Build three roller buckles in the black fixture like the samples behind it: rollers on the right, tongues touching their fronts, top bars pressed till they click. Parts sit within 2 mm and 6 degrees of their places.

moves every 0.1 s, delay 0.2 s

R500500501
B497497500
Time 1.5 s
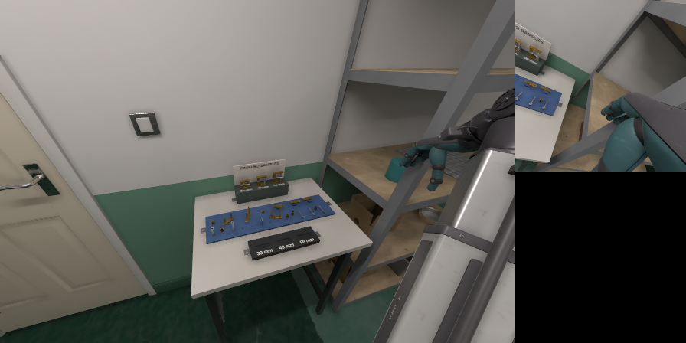C532 R612567349499600500510500600093t515490622i521603619m504605623r487605619l472601598e602535309

B489491500
B479482500
B469474501
B462468501
B457464501
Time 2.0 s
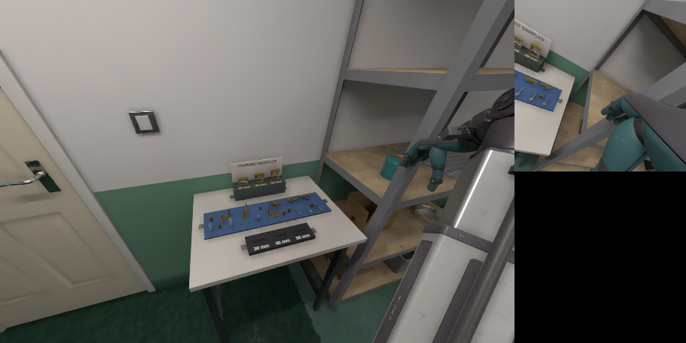C533 R614568348499600500508500600093t515490622i521603619m504605623r487605619l472601598e603536309

R501500500 B455462500
B458464500
B462467501
B469474501
B479482500
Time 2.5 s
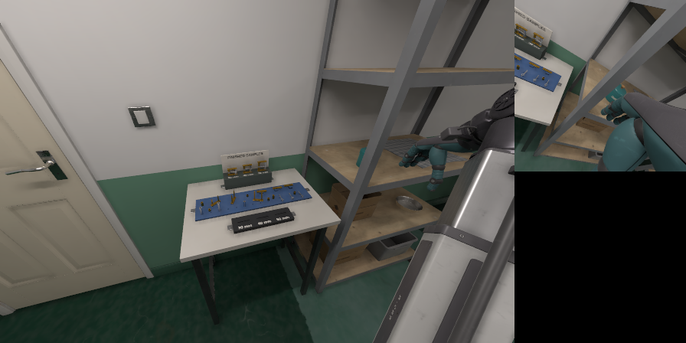C532 R614564347499600500508500600093t515490622i521603619m504605623r487605619l472601598e604532307

B489491500
hold
hold
hold
hold
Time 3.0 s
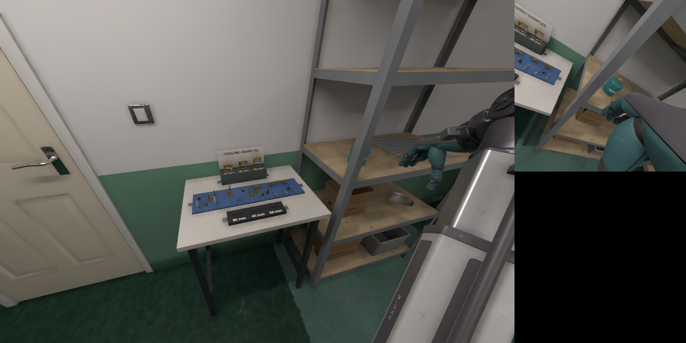C533 R611567351499600500510500600093t515490622i521603619m504605623r487605619l472601598e600535310

hold
Ri498500500m500490501r500496501
Ri497500500m500468497r500473503l501488505
Ri495500500m501444480r501446490l504462505
Rm502449469r503439468l508441489
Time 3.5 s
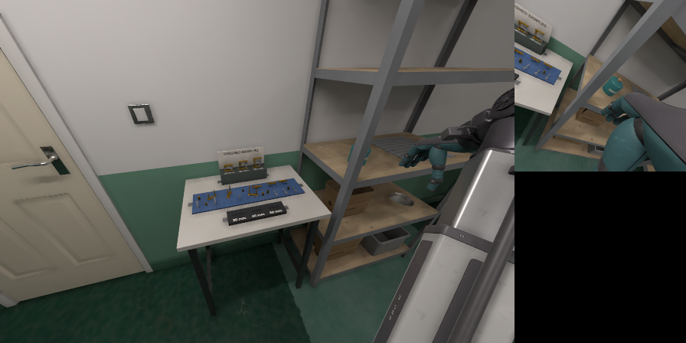C533 R611567350499600500510500600092t515490622i519603619m504591624r487596622l472599600e600535310

Rm501469474r504457458l508448470
Rm501489486r502482473
Rm501495492l503491481
Rm501497493r500499497
R496502506500499500500t500503500i500498501r501499495l502499496
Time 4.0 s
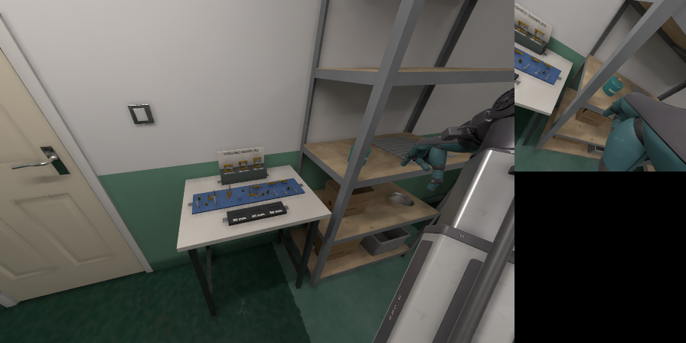C533 R611567350499600500510500600066t515490622i516603619m506539593r491533583l480534577e600535310

R486504516500496500500t500506500i499495502m500499498
R475507526500492500500t500509500i499492502
R468509533500490500500t500510500i500490502
R464510537500489500500t500511500i500490502
R462510538500488500500t500511500i500494501
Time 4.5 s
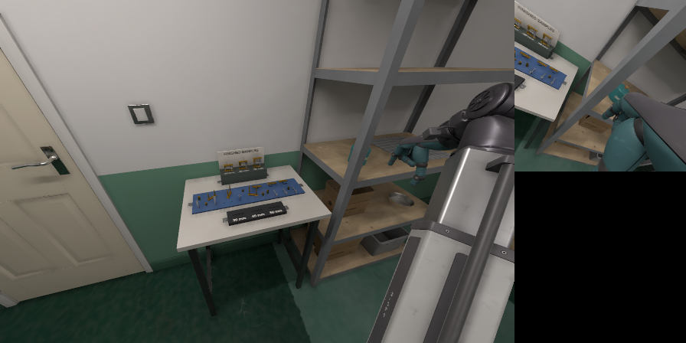C533 R604569358499600500502500600053t515498622i515596621m506537587r492532579l482532571e597536315

R462511539501488500500t500510500i500495501
R463511538501488501500t500508500i500494501
R463511538500488501500t500506500i500491501
R463511538500489501500t500501500i500485500m500499499r500499498l500500499
R463510538501489500500t500493500i500498500m500499500r500500499l500501500
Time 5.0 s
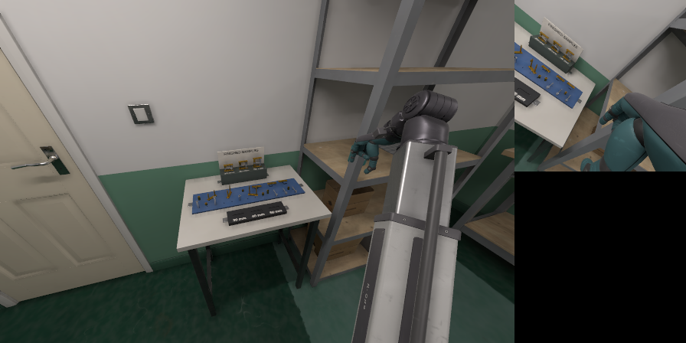C533 R582575379500600499479501598031t515514622i515583623m506536587r492532579l482532571e584541336

R463510538501488500500t500496500i500501500m500500501l500500501
R462511538501488501500t500501500m500501500l500500501
R463510538501489501500t500504500
R463510538501489501500t500505499i500495500
R463510539501488500500t501519497i501480498m500499497r500499496l501500498
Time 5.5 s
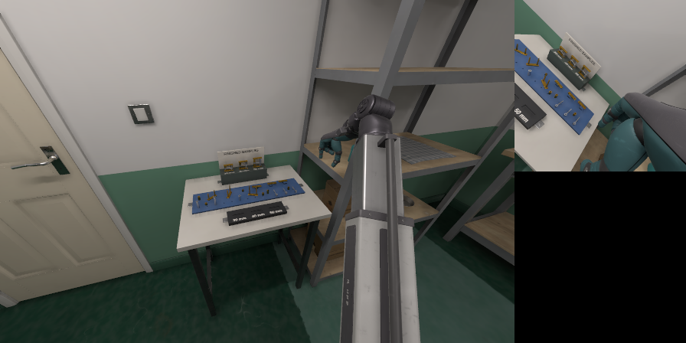C533 R562581399500600499459501591030t515512622i515580623m506536586r492532578l482532571e572544356

R463511538501488500500t500502500i500501500m500500501r500499499l500500501
R463511538501489501500m500500501l500500501
R463511538500489501500
R463510538500488501500
R465509536501489500500
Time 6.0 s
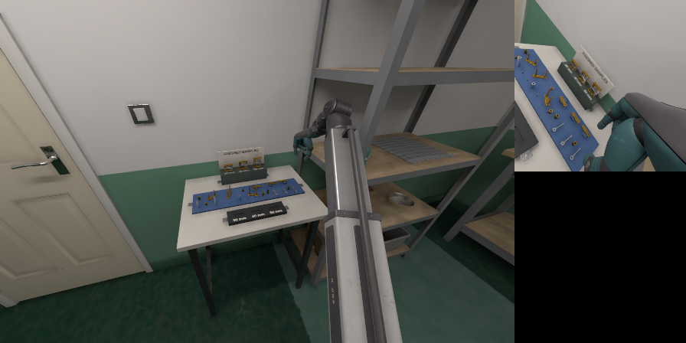C533 R543586419500600499441501581025t515517622i515578623m506536587r492531578l482532570e559548377

R470509532501491500500
R477507524501493501500
R488503513501496501500
hold
hold
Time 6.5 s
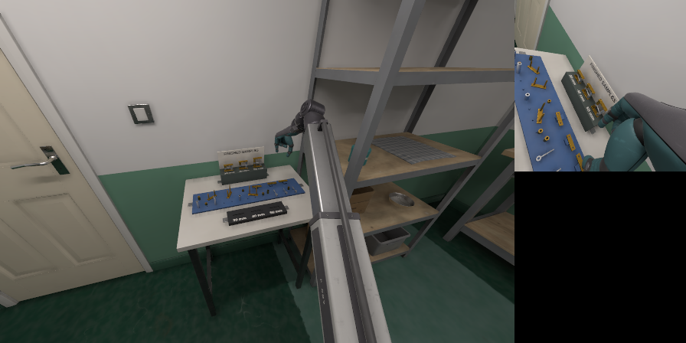C533 R529590432500600500429501571027t515516622i515579623m506536587r492531578l482532570e550550393

hold
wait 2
R502500501
hold
R502500500
hold
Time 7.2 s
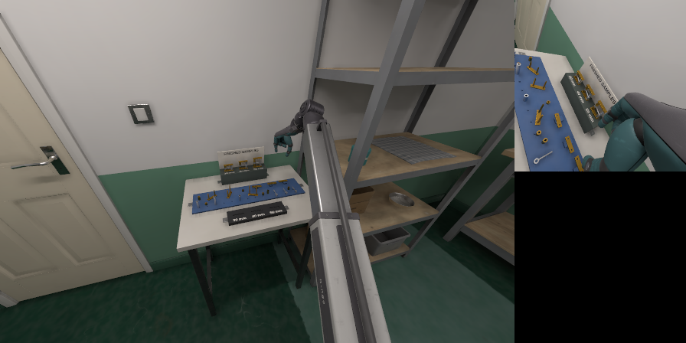C533 R529590433500600500429500571027t515516622i515579623m506536587r492531578l482532570e550551393

hold
hold
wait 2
Re500499500
R501501501
Re500500500
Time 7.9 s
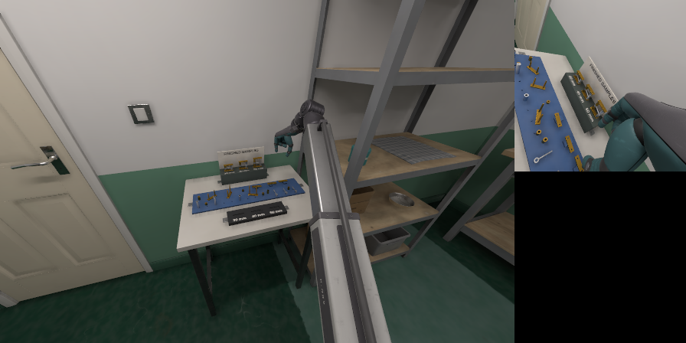C533 R529590432500600500429500571027t515516622i515579623m506536587r492531578l482532570e550550393

Re500500500
Re501498499
Re500499500
Re499498499
Re499497499
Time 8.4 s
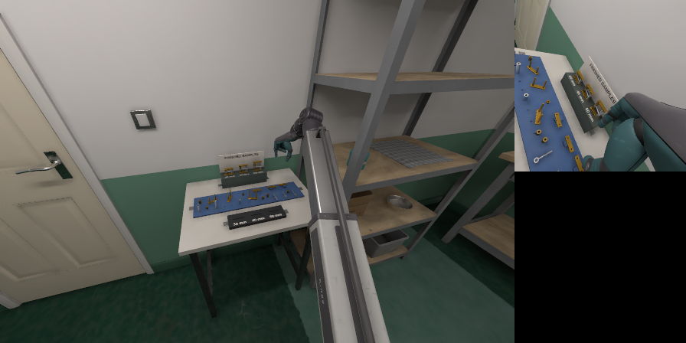C532 R526593431500600500429500571027t515516622i515579623m506536587r492531578l482532570e547553391

Re500499500
Re500498499
Re500498500
Re500498500
Re500497500
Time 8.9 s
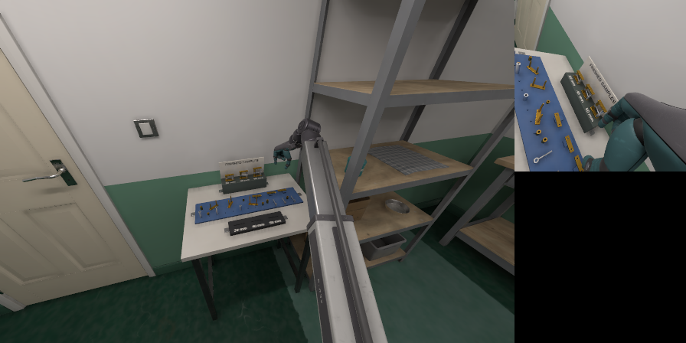C532 R528605433500600500429500570027t515516622i515579623m506536587r492531578l482532570e549564393

Re500498500
Re500497500
Re500497500
Re500497500
hold
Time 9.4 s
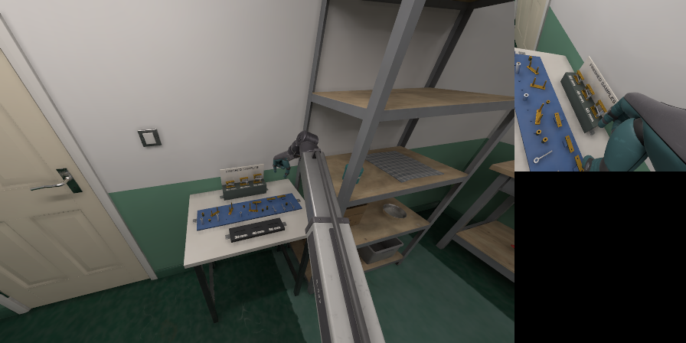C533 R529619434500600500428500570027t515516622i515579623m506536587r492531578l482532570e550576393

Re500498501
Re500497500
Re500495500
hold
R501499501e500497501
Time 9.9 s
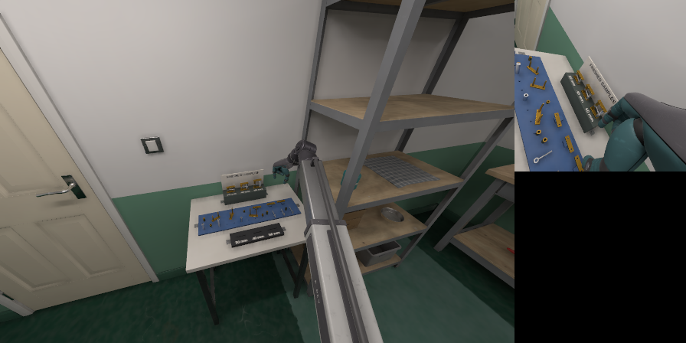C532 R528626433500600500428500570027t515516622i515579623m506536587r492531578l482532570e550582392

Re499497500
hold
Re499500500
hold
hold
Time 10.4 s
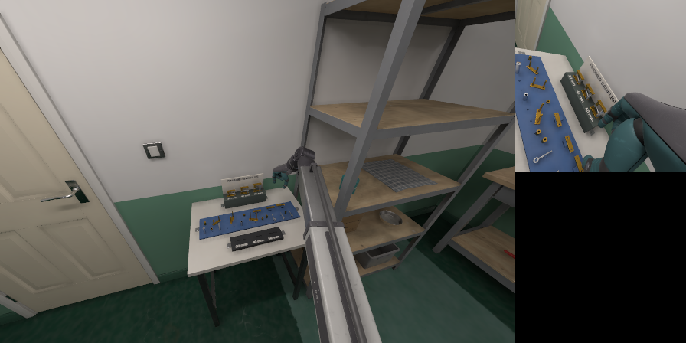C532 R528637426500600500429500570027t515516622i515579623m506536587r492531578l482532570e550591385

hold
hold
hold
R488505498500493499500
R474512495501485498500
R462518493501480498500
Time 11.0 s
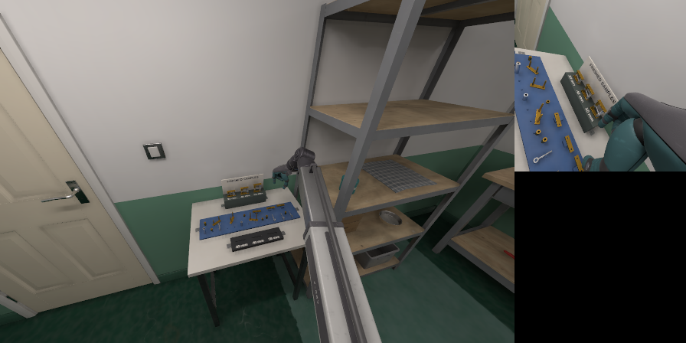C532 R528637426500600500428500570027t515516622i515579623m506536587r492531578l482532570e550592385

R458521493501478498500
R455522492502476498500
R454521492502475498500
R455521492502476498500
R455522492503476499500
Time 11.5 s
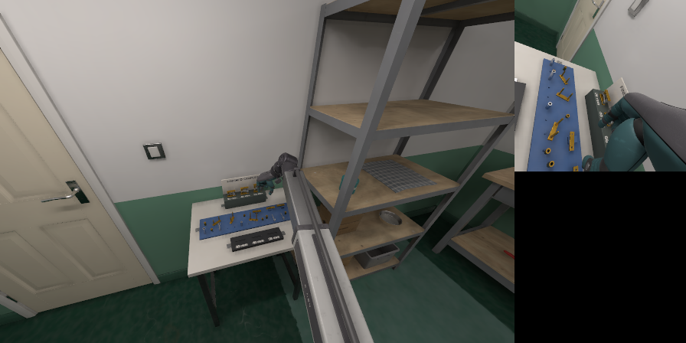C532 R504649422504600505405502533027t515516622i515579623m506536587r492531578l482532570e532601389

R456522491503476499500
R455521492503476499500
R455521492502476500500
R455522492502475500500
R456521492503475500500
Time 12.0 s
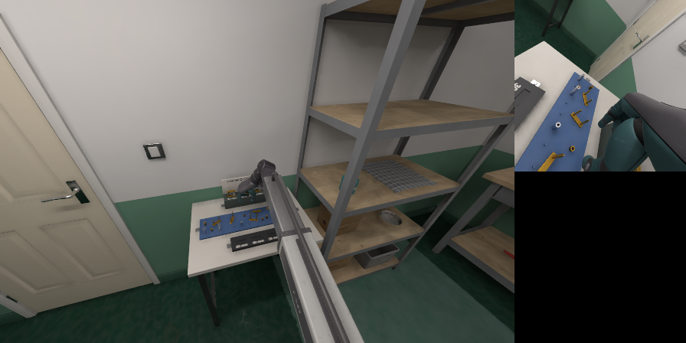C532 R482659418503599512400504493027t515516622i515579623m506536587r492531578l482532570e515609393

R456521492503476501500
R456521491503476501500
R455522492503476501500
R456521492503477501500
R461520493503479501500
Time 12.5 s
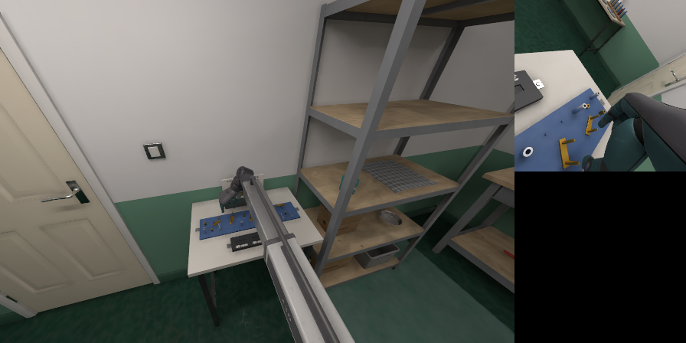C532 R455672413496598518416506446027t515516622i515579623m506536587r492531578l482532570e487621399

R472518495502484501500
R484515497501491501500
R494509499
R500503500500499501500
hold
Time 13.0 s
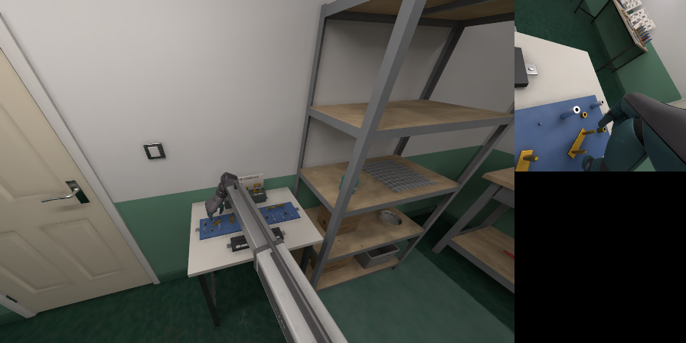C532 R442681411490598519431507428027t515516622i515579623m506536587r492531578l482532570e474628401

hold
R501506500
R501513500
R501516501
R501515501
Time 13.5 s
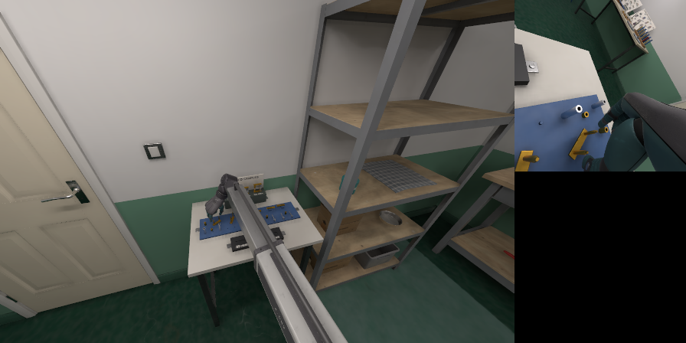C532 R442684411489598519431507428027t515516622i515579623m506536587r492531578l482532570e474631401

R501514500
R501511500
R501505500
hold
Rt500503500i500499500
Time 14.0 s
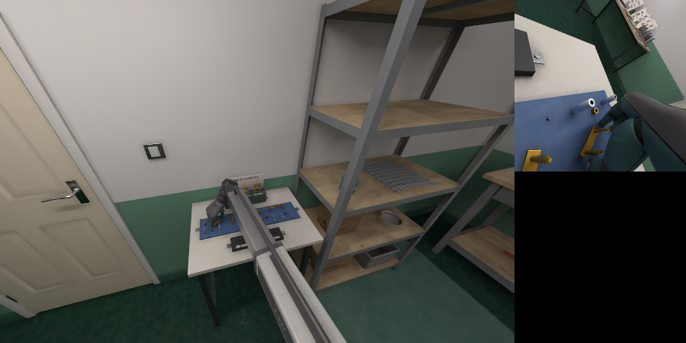C532 R442690411489598519431507428027t515516622i515579623m506536587r492531578l482532570e474636401

Rt500506500i500496500
hold
Ri500496500
Rt500498500i500494500
Rt500502500i500496500
Rt500505499i500496500m500499497r500499497l501500498
